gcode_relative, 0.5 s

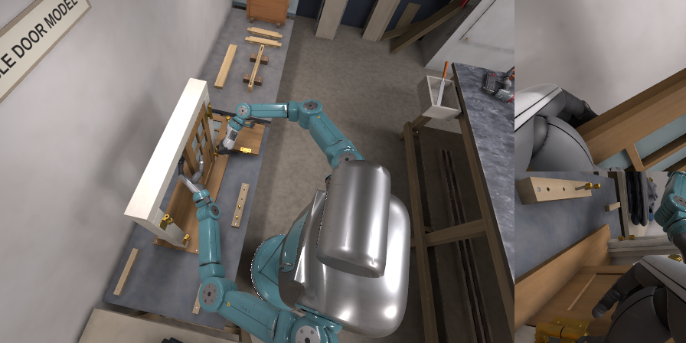R 569 -323 149, 57 15 -81, -25 97 0, 14, tips 15 25 124, 15 65 125, 7 43 74. L 590 -159 319, 12 -94 33, -99 -13 0, 36, tips 15 -22 124, 21 -72 125, 4 -72 125. Base. Camera 269 191 1098, 9 -44 -89, -94 -34 7

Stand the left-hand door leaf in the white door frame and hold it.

T1 G91 G1 X-59.8 Y-9.2 Z39.8 A0.0 B0.0 C0.0 S10.9
T1 M100 (thumb) 0.2 2.5 0.0
T2 G91 G1 X-13.7 Y67.9 Z1.2 A2.9 B1.0 C0.7 S36.3
